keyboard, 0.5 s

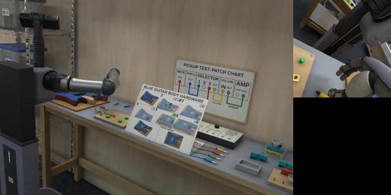R -266 558 1752, 0 100 1, -91 0 -42, 28, tips 13 19 105, 20 59 105, 5 59 105, -8 34 56. Base. Camera 655, 2 28 96, 100 -8 0

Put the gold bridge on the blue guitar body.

> d37 f4 s29 i1 q16
